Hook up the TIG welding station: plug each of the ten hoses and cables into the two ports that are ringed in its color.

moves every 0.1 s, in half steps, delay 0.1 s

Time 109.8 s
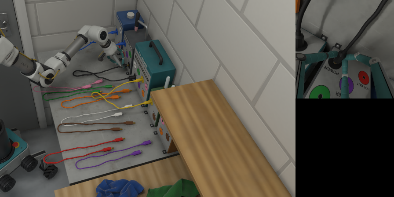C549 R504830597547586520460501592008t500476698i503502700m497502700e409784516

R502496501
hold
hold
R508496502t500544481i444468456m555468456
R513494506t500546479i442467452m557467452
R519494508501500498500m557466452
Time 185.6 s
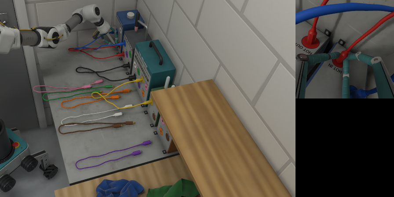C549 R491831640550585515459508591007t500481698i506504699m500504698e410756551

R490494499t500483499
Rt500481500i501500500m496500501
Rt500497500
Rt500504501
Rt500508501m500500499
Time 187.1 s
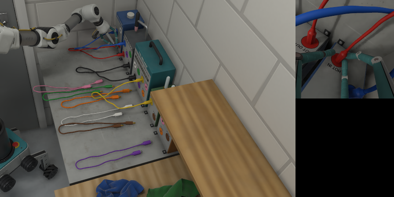C549 R490830641550585515459508591021t500468698i508504700m492505700e410756551

R492418485i498498497
R497394468i499500499
R504376451501502498500t500498501i500502502
R511370436502502499500i501502502
R517378417502504499500t500498501
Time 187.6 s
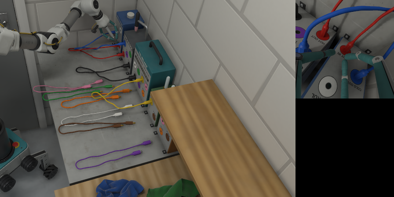C549 R490815637550585515459508591020t500467698i507503698m492505700e411761546

R520396398
R524424378502504499500t500499500
R526452364t500499500
R531474355
R532486353500504500500e509554413
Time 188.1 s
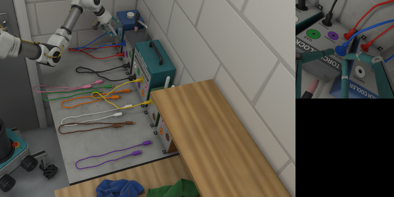C549 R494797618550585517460506592022t500465699i507504699m492505700e414771534

R532494353500504500500e506550412
R530496352502504499500
R530496350
R530496350501504498500
R532496351
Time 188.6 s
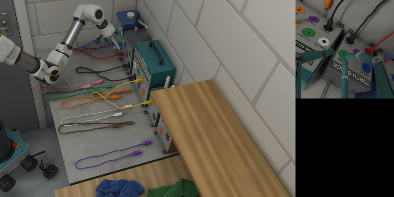C549 R501796588551584517462504592023t500464699i507504699m492505700e415781515

R532496351500504500500
R532496351502504499500
R532496351
R530496350e498516410
R531500355502502499500
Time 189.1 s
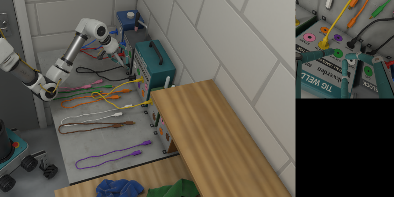C549 R508796559552584517464503593023t500464699i507504699m492505700e416787496

R528524366
R525554382502504499500
R517590417
R508618452502504499500
R500634479e443522468
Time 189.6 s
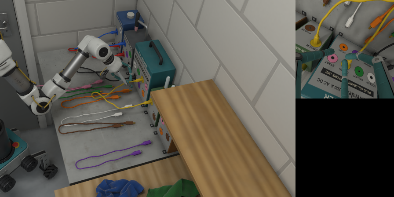C549 R514803534552583518465501594023t500464699i507504699m492505700e412791479

R496636493502504499500e445520481
R495616496e457516489
R496588499e471510493
R496554499
hold
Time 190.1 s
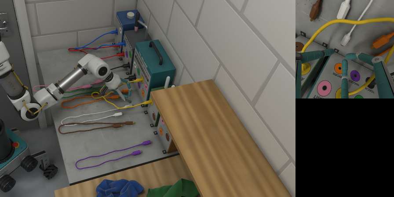C549 R515827531553583518467500595023t500464699i507504699m492505700e401794474

hold
hold
hold
hold
R496514499
R494530500
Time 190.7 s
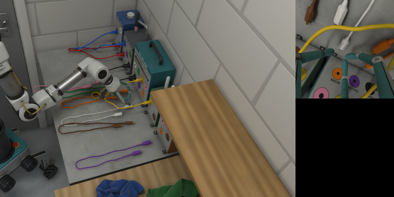C549 R515831531553583518467500595023t500464699i507504699m492505700e400795474

R494542500500498500500
R494544500
R496542499
R496536499
R498526499
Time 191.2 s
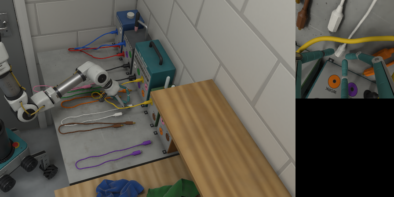C549 R514838531553583518467500594023t500464699i507504699m492505700e398795473

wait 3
Ri501501501
Ri502501502
Ri504502502
Ri505502502
R499498498t500504500i496497500m505497499
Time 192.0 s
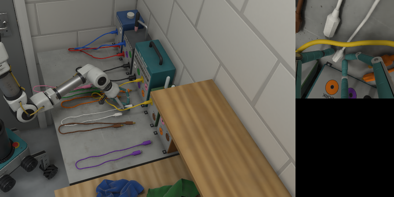C549 R514842531553583519467500594022t500464699i506504699m492505700e398795473

R499498496
R500498494t500504500i496497500m505497500
R500496492t500504501i495497500m505498500
R500496492t500504500i495497499m506498499
Rt500505500m507497499
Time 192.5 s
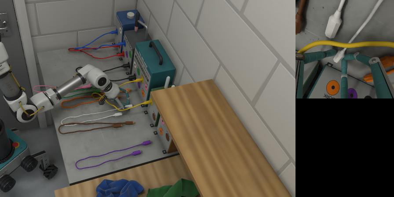C549 R514842530553583519467500594014t500470700i504501701m494502701e398795472

Rt500506500
Rt500508498i488494495m512495495
R496486501t500521493i471485485m529485484
R496464501t500531489i459478475m540478475
R495432509502498499500t500525492i465481480m534482480
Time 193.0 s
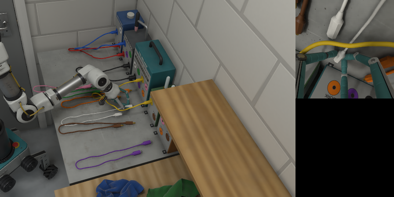C549 R515841530553583518467500594009t500475699i503501701m496501701e398795472

R494404519e523494515
R493382529e532492526
R492368539501498498500e541488537
R491362550e549486546
R488362559501498498500e554482556
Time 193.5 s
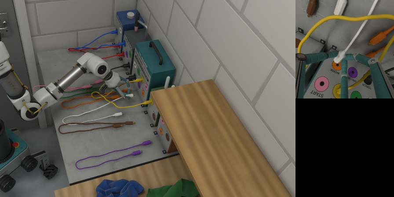C549 R514821535553582520466499594008t500476698i503501701m496501701e402794475

R487378578501498498500
R483404604501498498500
R480438623501496498500t500525492i464480479m536481479
R478472635t500529490i461478475m539479475
R479508632500496500500t500527491i462479477m538480477
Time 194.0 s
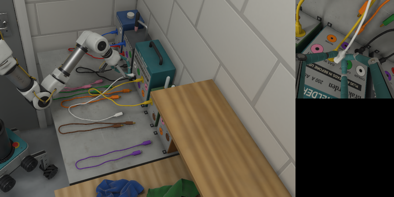C549 R512802553554582521464500593008t500476698i503501701m496501701e411791489

R482542614499498502500t500523493i466481481m534482481
R486554594499498504500
R490544576
R491524558i466481480
R494508534
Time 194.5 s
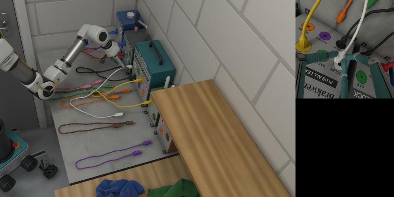C549 R509809574552583521463500593008t500476698i503501701m496501701e412788501

hold
hold
hold
hold
R502498501499496504500
R508498502498494506500
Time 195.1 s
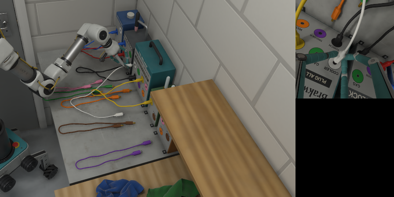C549 R509810577552583521463500593008t500476698i503501701m496501701e412787504

R511498503498494508500
R511498503498494508500
R511496505e516486515
R513496506
R511496505
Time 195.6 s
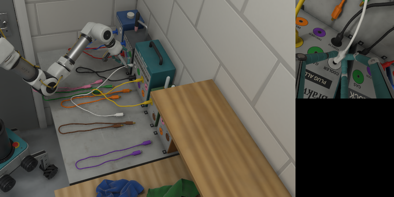C549 R511811578548585522459499591008t500476698i503501701m496501701e415785505

R511496505
hold
Rt500527491i462479477m537480477
Rt500530489i458477473m541477474
Rt500533487i455475469m544475470
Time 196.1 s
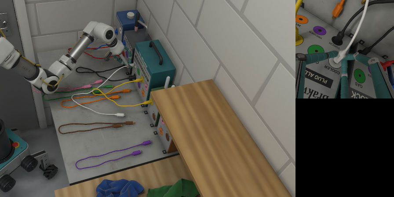C549 R512811579547586522459499591008t500476698i503501701m496501701e416784507

Rt500533488i455475470
hold
hold
R506496502
R511496503t500543481i444468455m555469456
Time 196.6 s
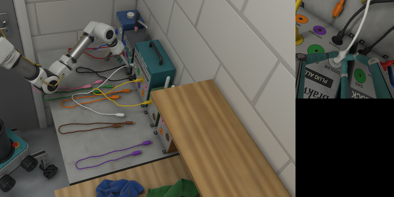C549 R513811579547586522459499591007t500477698i503502701m496502701e416784507

R515494507t500546479i442466451m558467452
R519494508i441466451
R520492510
R522492511i441465450m558466451
hold
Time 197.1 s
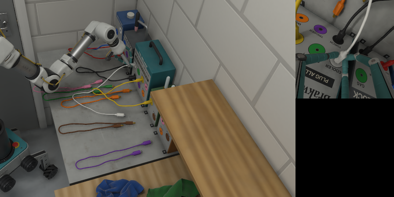C549 R514810579547586521460499591007t500479696i503503701m497503700e418783508

Rm556466452
hold
hold
R503496505m555466453
R495496503501498496500
R491498502
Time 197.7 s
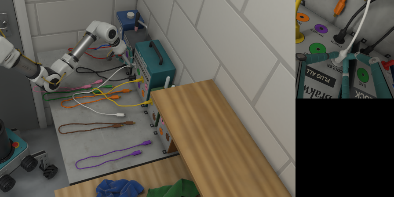C549 R515810579546586521460499592007t500479697i505502701m500503699e419782508

R487498500
R487498500
hold
Ri439465450
hold
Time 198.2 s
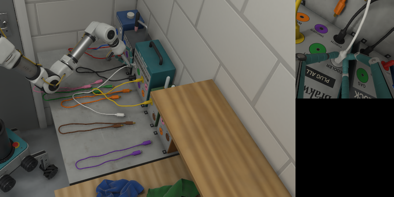C549 R515811579548585522459500591007t500479697i505502701m499503700e417783507

hold
Rt500486500i493496495m501497497
Rt500481500i503502499m494501500
Rt500481500i503503499
hold
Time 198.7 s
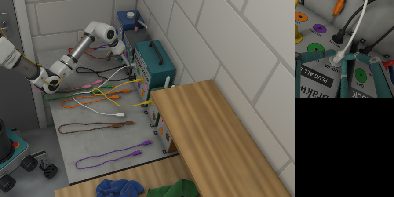C549 R514811579548585522459500591019t500464696i505502699m494502699e417784507

Rt500502502
Rt500506502
Rt500506502
hold
hold
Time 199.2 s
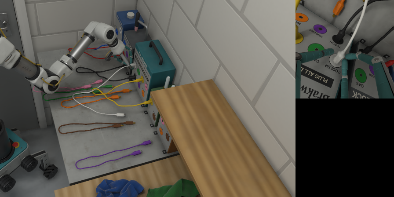C549 R514811579548585522459499591022t500465699i507504700m493504700e417784507

hold
R494474500
R487454494
R480440471500504500500
R474442440500510500500
R468458405501514498500
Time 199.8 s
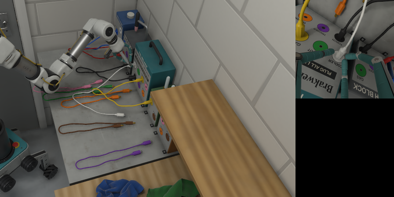C549 R512805577548585521460499592022t500465699i507504700m493504700e417783507

R461476380499516498500e465534442
R457488366499516498500e456538430
R457494360499518498500
R457496360499518498500
R457496358498518499500
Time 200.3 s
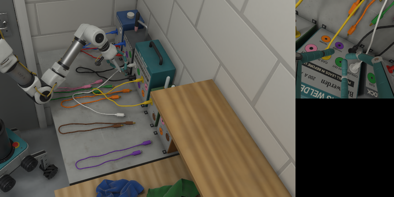C549 R505801553551584516470500595022t500465699i507504700m493504700e410790496

R457496358500518500500
R457498358501518498500e443522424
R457506360499518498500e435520424
R457518366499518498500e428518426
R466552392499520498500
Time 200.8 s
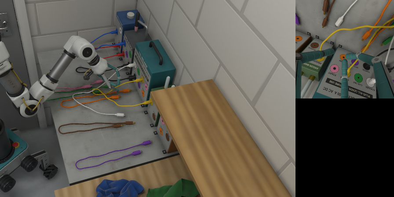C549 R498801525554584510482500598022t500465699i507504700m493504700e399795480

R476588422499520498500
R484616456499520498500
R490624478499518498500
R494610492499514498500
R494586498501510498500
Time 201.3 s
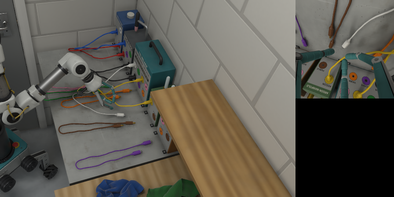C549 R494820511555583503494500600022t500465699i507504700m493504700e383798470

R496552499501506498500
R496526501500504500500
hold
hold
R498498499
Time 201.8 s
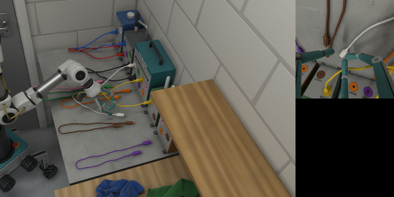C549 R494829511556583501498500600022t500465699i507504700m493504700e378798470

hold
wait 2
R498518501
R499538502
R507546506501500498500
R516538511
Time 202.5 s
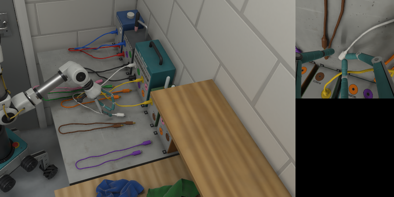C549 R494833511556583501498500600022t500465699i507504700m493504700e377798470

R526522516e521500519
R536508519
R542500519
R542498519
R535502517
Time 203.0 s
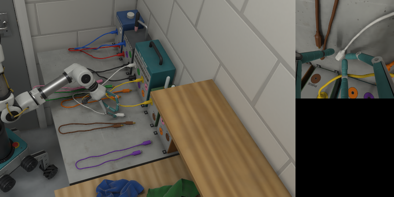C549 R501837515556583501498500600022t500465699i507504700m493504700e381798473

R525508514
R515520507
R506528502
R500524500
hold
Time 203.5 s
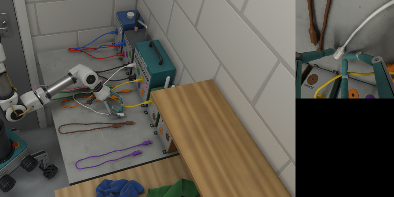C549 R505840516556583501499500600021t500465699i507504700m493504699e385798475

hold
hold
hold
R497500497t500502501i497498500m503499500
R498500493t500504500i496497500m505498500
R497500491499502502500t500505500i496497500
